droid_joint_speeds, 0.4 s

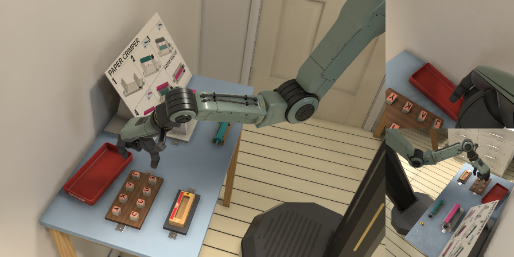R joints -50 23 86 -24 -82 40, 538 434 143, -1 -2 -100, 99 13 -1, 48, tips 20 11 149, 20 104 150, 8 53 90, -13 48 80. Torso joints 744. Camera 49 1020 992, 34 -63 -69, -87 -50 3

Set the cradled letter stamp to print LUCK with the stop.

[-0.08, 0.29, -0.81, -0.03, 0.50, 0.14, 0.78, 0.000, 0.028, 0.000, 0.000, -0.036, 0.000, 0.000, 0.000, 0.000, 0.000, 0.000, 0.000, 0.000]
